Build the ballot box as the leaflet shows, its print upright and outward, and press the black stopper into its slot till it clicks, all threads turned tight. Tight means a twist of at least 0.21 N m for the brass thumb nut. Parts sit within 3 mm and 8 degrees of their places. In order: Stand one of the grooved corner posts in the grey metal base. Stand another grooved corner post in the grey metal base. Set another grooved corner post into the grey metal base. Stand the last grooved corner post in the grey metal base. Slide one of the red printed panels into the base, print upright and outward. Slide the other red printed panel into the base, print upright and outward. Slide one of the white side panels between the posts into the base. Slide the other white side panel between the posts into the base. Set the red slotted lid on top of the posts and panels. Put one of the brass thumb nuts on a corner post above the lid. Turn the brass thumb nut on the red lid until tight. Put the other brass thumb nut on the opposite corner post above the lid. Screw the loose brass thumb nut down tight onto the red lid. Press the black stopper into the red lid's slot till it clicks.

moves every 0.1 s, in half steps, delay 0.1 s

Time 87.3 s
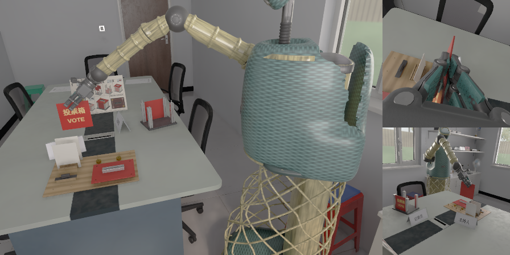C524 R340611582428566479472500596002e483513582

R583492592501492497500e552454611
R584498589499492498500
R585500591499494498500
R583502592501494497500
R584502594501494497500
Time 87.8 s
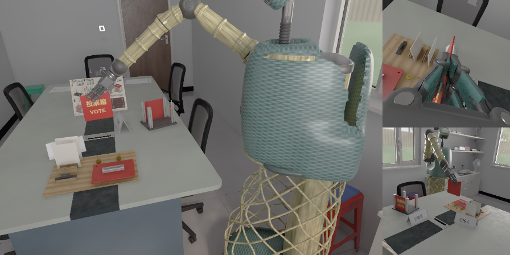C524 R362609606430567475467500594002e498501612

R583504592501494497500
R583502592501494497500e565486583
R583502592501492497500e564488577
R584502594e563488568
R583502592502494499500e563488559
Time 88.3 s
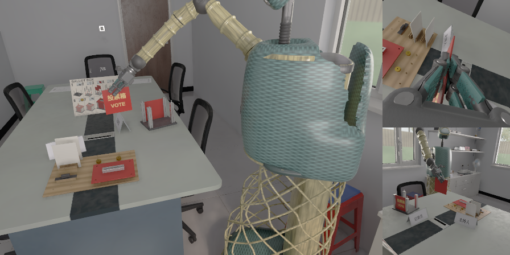C524 R384609630432568472462500592002e515496635

R583502592502494499500
R584500594501494497500
R584502594501494497500
R583502592501494497500
R583502592501494497500e561498547
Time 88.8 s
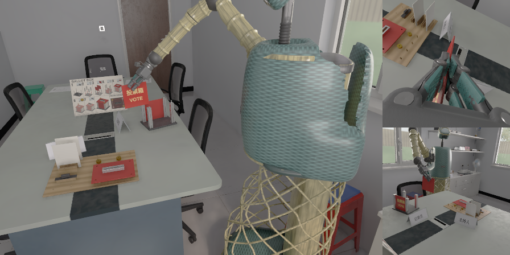C524 R407609654434568469457500590002e533493649

R584502594501494497500e562500544
R584502594502494499500e559502539
R583502592502494499500
R578502587501494497500
R565510572
